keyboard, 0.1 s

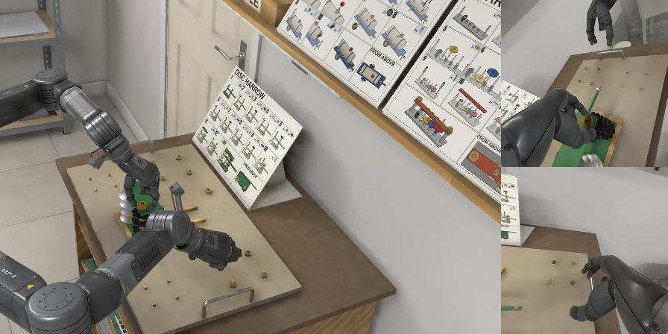R 0 996 1074, -6 91 42, 99 0 13, 69, tips 15 5 124, 24 89 125, 6 89 125, -10 41 66, -21 39 60. L -185 1003 1259, 0 100 0, -99 0 15, 17, tips 17 -24 125, 15 -69 125, 7 -43 67, -9 -40 60, -21 -40 54. Base. Camera 1157, 5 56 82, 100 -9 0

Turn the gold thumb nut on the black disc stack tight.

L> d1 q12 middle 0 0 1 little 0 0 1
